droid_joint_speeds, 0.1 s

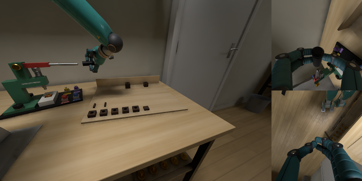R joints 98 91 -54 126 118 -102 -28, 331 -272 337, 0 1 -100, 0 100 1, 0, tips 0 -7 145, 12 3 146, -12 3 146. L joints 107 74 -127 94 -120 95 -53, 449 593 178, -8 90 -43, -24 -43 -87, 17, tips 0 19 128, 12 -14 130, -12 -15 130. Torso joints 467. Base. Head 37 26. Camera 180 55 268, 72 54 -44, 60 -80 0

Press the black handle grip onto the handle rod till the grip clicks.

[0.00, 0.01, 0.00, 0.01, 0.01, 0.00, 0.01, 1.00, 0.000, 0.000, 0.000, 0.000, 0.000, 0.000, 0.000, 0.000, 0.000, -0.04, 0.01, -0.01, 0.01, -0.02, -0.05, -0.01, 0.98, 0.000, 0.000, 0.000, 0.000, 0.000, 0.000, 0.000, 0.000, 0.000, 0.000, 0.000, 0.000, 0.00, 0.00, 0.00]
